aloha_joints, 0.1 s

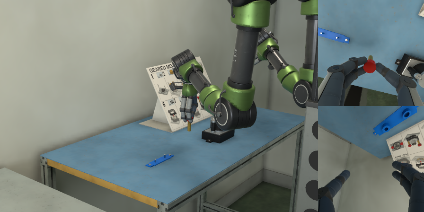R joints 25 -11 134 -51 -85 -75, 411 -499 263, 56 -48 -68, 60 80 -7, 89, tips 0 -54 145, 12 53 147, -12 53 147. L joints -25 1 112 30 -87 133, 435 -6 131, -1 2 -100, 22 -98 -2, 15, tips 0 16 145, 12 -17 147, -12 -16 146. Torso joints 740. Base. Camera -541 1368 646, 61 -74 -27, -77 -64 1
[-0.442, 0.021, 1.948, 0.522, -1.518, 2.329, 0.12, 0.000, 0.016, 0.145, 0.012, -0.017, 0.147, -0.012, -0.016, 0.146, 0.436, -0.198, 2.340, -0.895, -1.481, -1.318, 0.71, 0.000, -0.054, 0.145, 0.012, 0.053, 0.147, -0.012, 0.053, 0.147, 0.740, 0.000, 0.000, 0.000]

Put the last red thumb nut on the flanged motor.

[-0.594, 0.091, 1.922, 0.397, -1.453, 2.560, 0.01, 0.000, 0.005, 0.141, 0.012, -0.007, 0.143, -0.012, -0.006, 0.143, 0.437, -0.199, 2.341, -0.893, -1.480, -1.318, 0.71, 0.000, -0.054, 0.145, 0.012, 0.053, 0.147, -0.012, 0.054, 0.147, 0.740, 0.000, 0.000, 0.000]
